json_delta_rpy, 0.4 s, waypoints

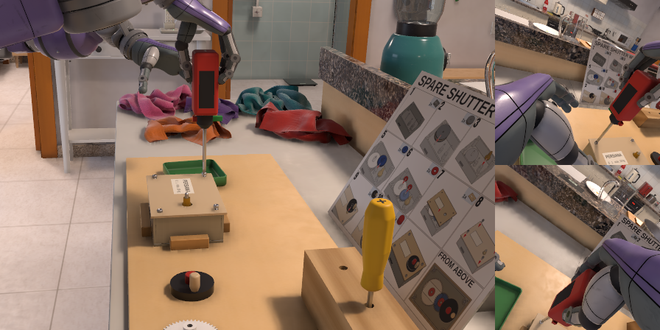R 546 108 247, -1 0 -100, 100 1 -1, 36, tips 15 20 124, 21 71 126, 4 71 125, -12 71 122. L 493 231 199, 0 -84 -54, -100 0 -1, 85, tips 15 3 125, 21 -97 125, 4 -97 126, -13 -97 122. Base. Camera 414 -905 445, 19 92 -33, 98 -19 3

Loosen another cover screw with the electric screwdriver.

{"right": {"position": {"x": 0.0, "y": -0.5, "z": -6.5}, "rotation": {"roll": 0.1, "pitch": 0.5, "yaw": 0.1}, "grip": 0.22, "thumb": {"thumb_x": 3.1, "thumb_y": 42.9, "thumb_z": -17.0}, "index": {"index_x": -1.5, "index_y": -25.3, "index_z": -8.1}, "middle": {"middle_x": 0.3, "middle_y": -14.0, "middle_z": -5.1}, "ring": {"ring_x": 0.3, "ring_y": -6.4, "ring_z": -1.4}}, "left": {"position": {"x": 0.4, "y": -0.1, "z": -0.4}, "rotation": {"roll": 0.0, "pitch": 0.1, "yaw": -0.5}, "thumb": {"thumb_x": -0.3, "thumb_y": -0.3, "thumb_z": 0.2}, "index": {"index_x": -0.1, "index_y": 0.4, "index_z": 0.7}, "middle": {"middle_x": -0.1, "middle_y": 0.0, "middle_z": -0.1}, "ring": {"ring_x": 0.0, "ring_y": -0.5, "ring_z": -0.2}}, "base": {"forward": -0.2, "left": 0.0, "turn_left": 0.0}}
